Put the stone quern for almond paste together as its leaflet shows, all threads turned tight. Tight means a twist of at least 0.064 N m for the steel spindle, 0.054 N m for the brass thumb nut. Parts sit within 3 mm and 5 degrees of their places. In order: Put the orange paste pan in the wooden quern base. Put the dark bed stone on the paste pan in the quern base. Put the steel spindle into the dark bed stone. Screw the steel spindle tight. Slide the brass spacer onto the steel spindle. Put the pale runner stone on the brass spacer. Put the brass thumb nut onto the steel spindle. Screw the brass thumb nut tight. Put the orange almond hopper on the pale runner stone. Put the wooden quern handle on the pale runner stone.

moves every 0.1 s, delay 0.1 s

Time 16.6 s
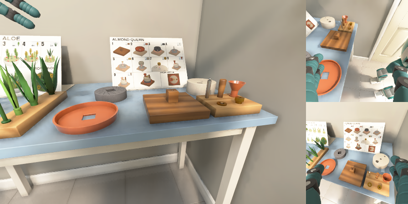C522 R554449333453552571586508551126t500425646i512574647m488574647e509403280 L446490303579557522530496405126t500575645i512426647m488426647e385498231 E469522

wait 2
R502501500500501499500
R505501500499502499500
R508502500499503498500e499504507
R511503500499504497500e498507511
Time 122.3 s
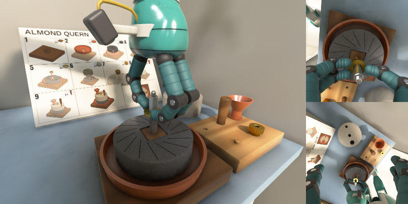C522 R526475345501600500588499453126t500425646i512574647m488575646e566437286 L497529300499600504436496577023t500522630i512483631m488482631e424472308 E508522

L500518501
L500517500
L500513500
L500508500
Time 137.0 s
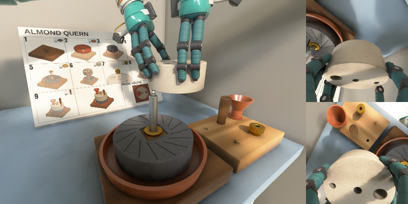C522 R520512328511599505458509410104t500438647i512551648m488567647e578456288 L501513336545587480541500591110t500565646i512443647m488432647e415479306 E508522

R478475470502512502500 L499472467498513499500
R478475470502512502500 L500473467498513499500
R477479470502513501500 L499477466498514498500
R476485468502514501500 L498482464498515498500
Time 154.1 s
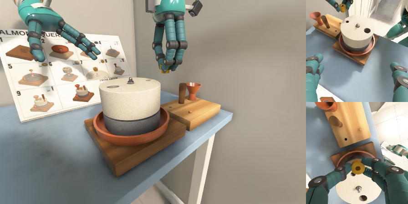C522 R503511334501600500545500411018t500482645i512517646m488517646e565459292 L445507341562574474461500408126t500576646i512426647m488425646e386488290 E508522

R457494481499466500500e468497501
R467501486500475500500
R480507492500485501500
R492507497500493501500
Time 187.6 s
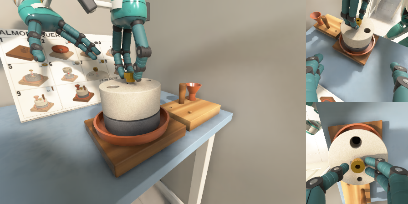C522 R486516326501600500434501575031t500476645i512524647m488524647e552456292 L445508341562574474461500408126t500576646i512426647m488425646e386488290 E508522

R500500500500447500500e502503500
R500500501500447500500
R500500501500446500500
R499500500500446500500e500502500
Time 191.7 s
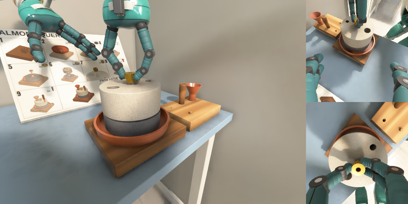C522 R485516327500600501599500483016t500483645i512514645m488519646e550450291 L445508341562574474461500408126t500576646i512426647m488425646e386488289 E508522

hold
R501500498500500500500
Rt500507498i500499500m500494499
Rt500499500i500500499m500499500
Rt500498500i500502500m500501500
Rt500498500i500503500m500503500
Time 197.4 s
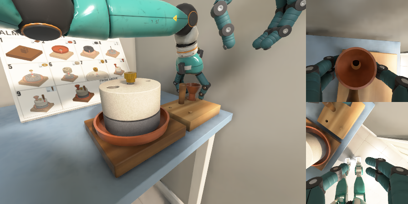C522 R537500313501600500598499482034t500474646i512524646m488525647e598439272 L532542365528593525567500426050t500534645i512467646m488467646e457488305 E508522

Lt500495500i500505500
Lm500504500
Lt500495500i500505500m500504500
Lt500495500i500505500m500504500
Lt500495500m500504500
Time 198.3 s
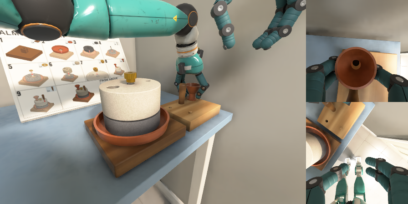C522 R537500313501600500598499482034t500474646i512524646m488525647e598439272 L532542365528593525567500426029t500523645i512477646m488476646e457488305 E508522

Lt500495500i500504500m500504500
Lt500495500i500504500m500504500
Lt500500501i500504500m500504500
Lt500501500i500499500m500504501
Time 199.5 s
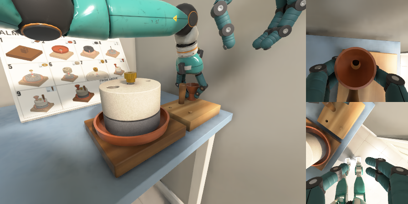C522 R537500313501600500598499482034t500474646i512524646m488525647e598439272 L532542365528593525567500426017t500517645i512482647m488483647e457488305 E508522

hold
L500499500i500505499m500504499
L500494500
L500489500
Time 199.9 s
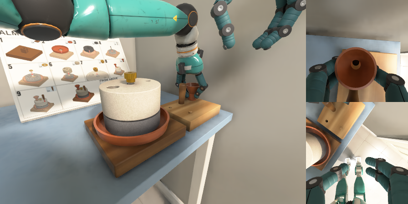C522 R537500313501600500598499482034t500474646i512524646m488525647e598439272 L532542365528593525567500426017t500517645i512482646m488484646e457488305 E508522

L500485500
L500482500
L499471499500498500500
L497460496500496499500e495486504
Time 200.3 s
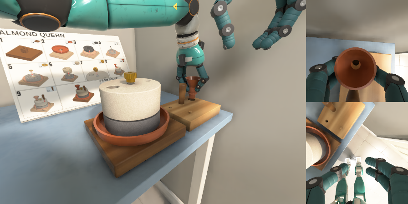C522 R537500313501600500598499482034t500474646i512524646m488525647e598439272 L532534365528593525567500426017t500517645i512482646m488484646e456485306 E508522

L492454491499494500500e489485505
L485456486499492500500e481485506
L474467477500489500500e468493506
L465476470500486500500t500493497i500506498m500505498e460500504
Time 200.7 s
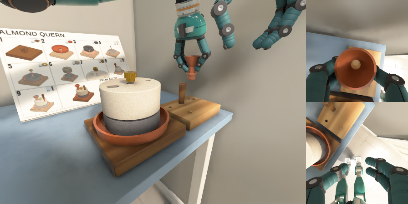C522 R537500313501600500598499482034t500474646i512524646m488525647e598439273 L528515360526593528575499433017t500516645i512482646m488484646e451479308 E508522

L460485466499485501500t500492497
L459486465499485501500i500507498m500506498
L459485465499485501500
L460485466499485500500e463487498
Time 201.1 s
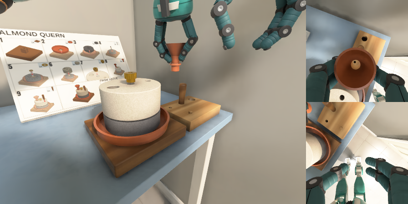C522 R537500313501600500598499482034t500474646i512524646m488525647e598439272 L510508346519592533587500451016t500516645i512482646m488484646e434479309 E508522

L460485466499485500500e460472496
L459485466499485501500e460463493
L459488465499484501500e461462490
L459494465498484500500e464468487
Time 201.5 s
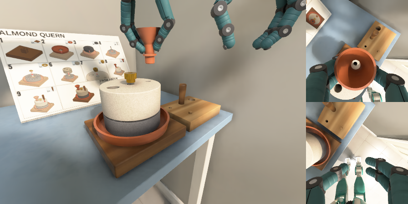C522 R537500313501600500598499482034t500474646i512524646m488525647e599439272 L495502333512592537595500469016t500516645i512482646m488484646e417470307 E508522

L461506467498485500500e466478485
L466516471499486500500
L479523482499491501500
L492522493499496501500
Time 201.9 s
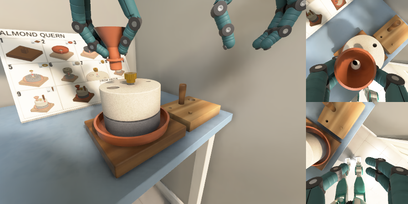C522 R537500313501600500598499482034t500474646i512524646m488525647e599439272 L477504318504592538600499493016t500516645i512482646m488484646e402461301 E508522

L499513499t500493498i500506498m500504499
Lt500495498i500505498m500503499
hold
hold
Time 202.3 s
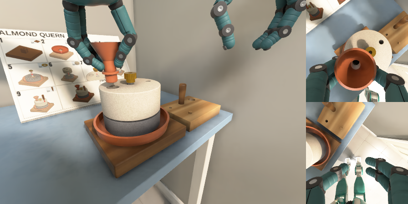C522 R537500313501600500598499482034t500474646i512524646m488525647e598439272 L476509318502593537600500495016t500516645i512482646m488484646e401464301 E508522

L501502500
L502504499500500501500
L502505499500500502500
L501504499
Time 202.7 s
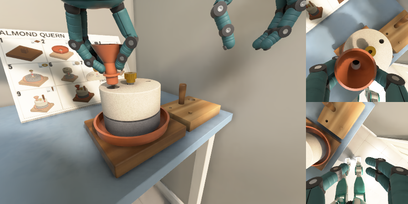C522 R537500313501600500598499482034t500474646i512524646m488525647e598439272 L477510317502593537600500495016t500517645i512482646m488484646e401464301 E508522

hold
hold
L501500500
hold
L500500500499500500500
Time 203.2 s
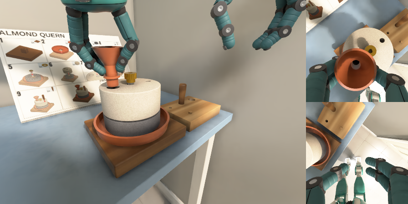C522 R537500313501600500598499482034t500474646i512524646m488525647e598439272 L477511317501593537600502494016t500517645i512482646m488484646e403465302 E508522

L500500500497500501500
L501501500495500501500
L501502500495500500500
L501504501497500500500
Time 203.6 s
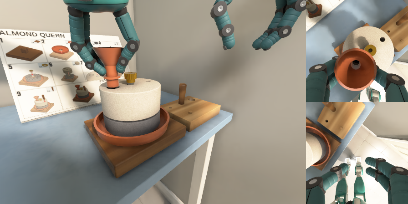C522 R537500313501600500598499482034t500474646i512524646m488525647e598439272 L477511317500594533600502494016t500517645i512482646m488484646e403465302 E508522

L500508501
L500512500
L500511499
L500508500
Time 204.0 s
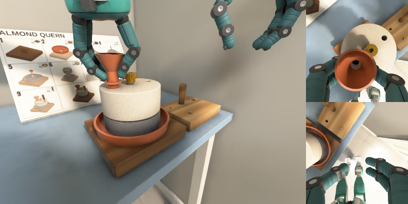C522 R537500313501600500598499482034t500474646i512524646m488525647e598439272 L477515317500595531600502494016t500516645i512482646m488484646e403467302 E508522

hold
hold
Lt500494498i500506498m500504499
Lt500493498i500507498m500505499
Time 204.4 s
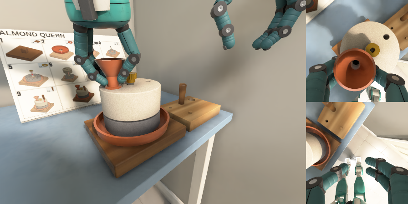C522 R537500313501600500598499482034t500474646i512524646m488525647e598439272 L477517317500595531600502494016t500516645i512482646m488484646e403468302 E508522

Lt500495499i500506499m500504499
Lt500498500i500502500m500501500
Lt500501500i500499500m500499500
Lt500503500i500498500m500498500
Lt500504500i500497500m500497500
Lt500505500i500496500m500496500
Lt500513500i500488500m500488500
L500500500t500514500i500488500m500487500
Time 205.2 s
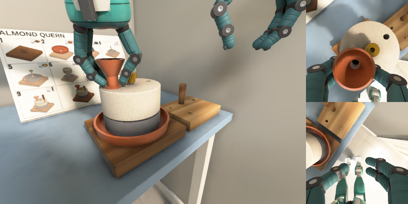C522 R537500313501600500598499482034t500474646i512524646m488525647e598439272 L477517317500595531600502494024t500520645i512478647m488481647e403468302 E508522

Li500491500m500489500
hold
hold
hold
hold
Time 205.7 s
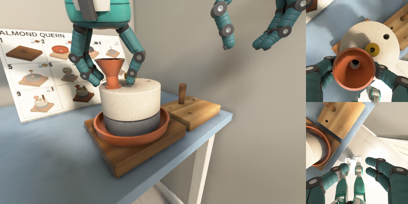C522 R537500313501600500598499482034t500474646i512524646m488525647e598439272 L477517317500595531600502494050t500534645i512467647m488467647e403468302 E508522

hold
R499500508502498501500 L500495494
R497500517504496502500 L501489488
R494500529507492503500 L501484483
R492500540511489504500 L502481481t500496500i500504500m500505500e505481501
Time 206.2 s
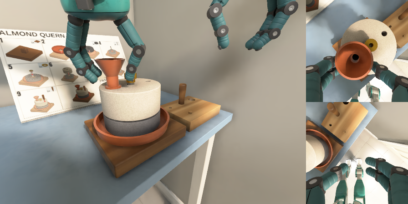C522 R536500316499600503599501484034t500474646i512524646m488525647e598440273 L478514315500595531600502494050t500534645i512467647m488467647e403467302 E508522

R491500547513488505500 L504476486501499501500t500495500i500505500e508472501
R492501548513488504500 L509473495502497501500t500495500i500505500m500505500e513467501
R492500549514488503500 L520474509505494502500m500503499e527466504
R492501549514488503500 L530480523508490503500t500490497i500508498m500508498e540467506
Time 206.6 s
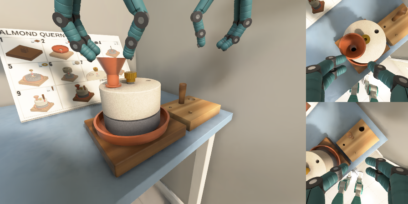C522 R532500338491597521600508505034t500474646i512524646m488525647e594443277 L481503310498594534600503497041t500529645i512471647m488472647e407455303 E508522

R491500549515489503500 L537489532510488503500t500499500i500501500m500501500e550470505
R491501549515489502500 L539499534512488503500e551484506
R491501549515489502500 L537512533512488503500e552501507
R491501549515489501500 L535523531512489502500e550511506
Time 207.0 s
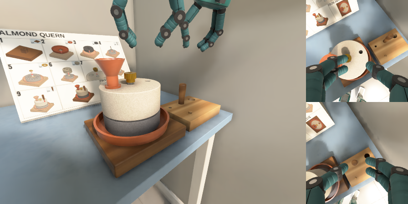C522 R528500360483591538597509524034t500474646i512524646m488525647e589448282 L496500323486588546598508516036t500527645i512474646m488474646e427444305 E508522

R491500548516489501500 L535527531512490501500
R492501545515490500500 L534529530512491501500
R494500535512493500500 L534529529513491501500
R496500523508496500500 L533530529513491501500
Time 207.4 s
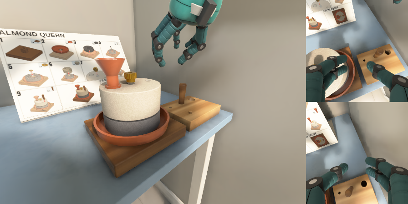C522 R525500380476582552592502539034t500474646i512524646m488525647e581455287 L510511337475578557595506532038t500528645i512473647m488474647e448450307 E508522

R498500511504498500500 L532531528512492501500
L530532526511493500500
L521528518508495500500
L511521509505498500500
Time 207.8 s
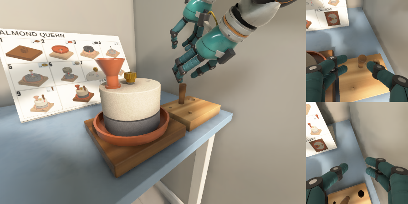C522 R524500384474579556591500542034t500474646i512524646m488525647e578457288 L523523348467568565590502544038t500528645i512473647m488474647e469461303 E508522

L504512504
hold
L500501500500500499500
hold
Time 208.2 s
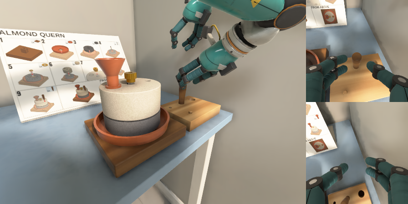C522 R524500384474579556591500542034t500474646i512524646m488525647e578457288 L525527350466566567589500545038t500528645i512473647m488474647e474466300 E508522

hold
L498505504
L496509508499500500500
L495511509
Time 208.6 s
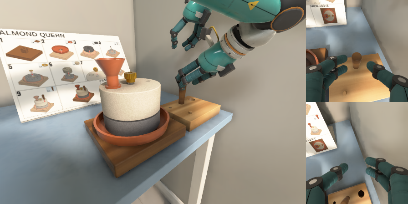C522 R524500384474579556591500542034t500474646i512524646m488525647e578457288 L525528350466566567589500545038t500528645i512473647m488474647e474467301 E508522

L495511509
L495510508
L496508507
L498505504
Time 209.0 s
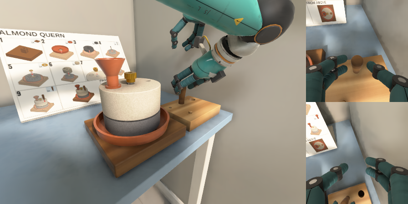C522 R524500384474579556591500542034t500474646i512524646m488525647e578457288 L522533354466566566589500545038t500528645i512473647m488474647e473469301 E508522

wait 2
Lt500496500i500504500m500504500
Lt500495500i500505500m500505500
Li500505500m500505500
Lt500495500i500505500m500505500
